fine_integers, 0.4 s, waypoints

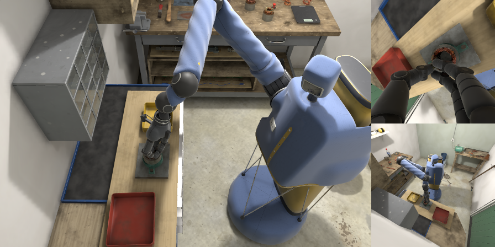R 746 71 141, 29 14 -95, -70 -65 -30, 0, tips 0 -10 176, 15 8 177, -15 5 177. Camera 735 712 1143, -12 -60 -79, -98 19 0
74565,7089,14149,-26304,11745,-3060,0,0,-970,17556,1517,758,17749,-1517,503,17651

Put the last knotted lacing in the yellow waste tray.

74593,7127,14556,-26275,11784,-3078,15,0,-628,17420,1517,312,17605,-1517,460,17684
